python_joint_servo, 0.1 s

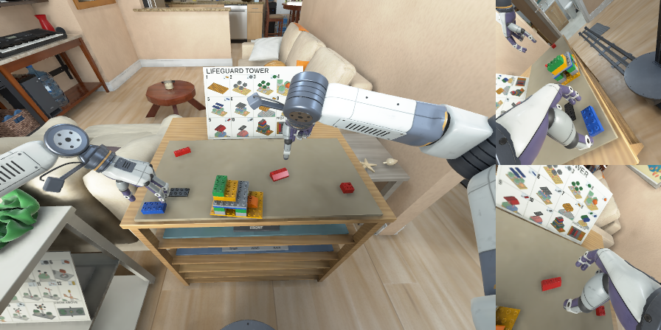R joints 94 36 -84 110 58 -96 87, 562 -121 172, 0 0 -100, 96 -28 0, 70, tips 15 4 125, 23 90 125, 6 89 125, -10 41 65, -21 39 59. L joints 58 74 -59 108 113 -73 -60, 444 291 75, 0 0 -100, -4 100 0, 75, tips 15 -2 124, 24 -92 126, 7 -91 125, -10 -41 66, -21 -40 59. Torso joints 607. Base. Head 0 45. Camera 131 0 521, 71 0 -71, 0 -100 0
right.servo_j([1.633, 0.622, -1.464, 1.925, 1.016, -1.682, 1.522])
right.gripper.move(0.070)
right.move_thumb(0.015, 0.004, 0.125)
right.move_index(0.023, 0.090, 0.125)
right.move_middle(0.006, 0.089, 0.125)
right.move_ring(-0.010, 0.041, 0.065)
right.move_little(-0.021, 0.039, 0.059)
left.servo_j([1.017, 1.283, -1.029, 1.878, 1.980, -1.270, -1.049])
left.gripper.move(0.075)
left.move_thumb(0.015, -0.002, 0.124)
left.move_index(0.024, -0.092, 0.126)
left.move_middle(0.007, -0.091, 0.125)
left.move_ring(-0.010, -0.041, 0.066)
left.move_little(-0.021, -0.040, 0.059)
torso.move(0.607)
base.move(0.000, 0.000, 0.000)
head.move(0.001, 0.785)

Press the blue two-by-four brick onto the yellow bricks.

right.servo_j([1.623, 0.721, -1.469, 1.921, 1.004, -1.648, 1.481])
right.move_thumb(0.015, 0.005, 0.125)
right.move_index(0.023, 0.089, 0.125)
right.move_little(-0.022, 0.039, 0.059)
left.servo_j([1.016, 1.284, -1.029, 1.876, 1.981, -1.270, -1.051])
left.move_middle(0.007, -0.092, 0.125)
left.move_ring(-0.010, -0.040, 0.066)
